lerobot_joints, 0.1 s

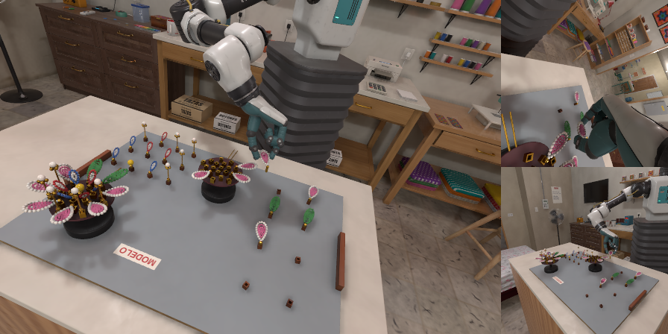R joints -3 64 110 94 -65 -80, 413 -367 142, 36 -2 -93, 8 100 1, 13, tips 16 27 124, 16 64 125, 7 44 71, -10 40 63, -21 39 57. Torso joints 459. Base. Camera 852 -617 475, -71 36 -60, 33 93 16
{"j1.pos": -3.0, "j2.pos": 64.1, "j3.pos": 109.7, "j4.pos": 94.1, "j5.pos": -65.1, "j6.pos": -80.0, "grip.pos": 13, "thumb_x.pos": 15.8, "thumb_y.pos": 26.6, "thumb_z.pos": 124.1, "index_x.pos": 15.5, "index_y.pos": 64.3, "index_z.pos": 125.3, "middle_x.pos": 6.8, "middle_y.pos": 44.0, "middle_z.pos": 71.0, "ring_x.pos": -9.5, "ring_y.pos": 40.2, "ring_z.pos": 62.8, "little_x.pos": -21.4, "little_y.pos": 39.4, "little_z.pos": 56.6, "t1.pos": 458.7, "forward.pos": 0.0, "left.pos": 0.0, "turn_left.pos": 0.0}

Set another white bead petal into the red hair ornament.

{"j1.pos": 0.5, "j2.pos": 67.3, "j3.pos": 101.1, "j4.pos": 104.6, "j5.pos": -73.7, "j6.pos": -95.6, "grip.pos": 0, "thumb_x.pos": 16.0, "thumb_y.pos": 30.0, "thumb_z.pos": 123.4, "index_x.pos": 15.2, "index_y.pos": 61.4, "index_z.pos": 124.8, "middle_x.pos": 6.7, "middle_y.pos": 43.9, "middle_z.pos": 71.6, "ring_x.pos": -9.6, "ring_y.pos": 40.3, "ring_z.pos": 63.5, "little_x.pos": -21.1, "little_y.pos": 39.3, "little_z.pos": 57.1, "t1.pos": 458.6, "forward.pos": 0.0, "left.pos": 0.1, "turn_left.pos": 0.0}
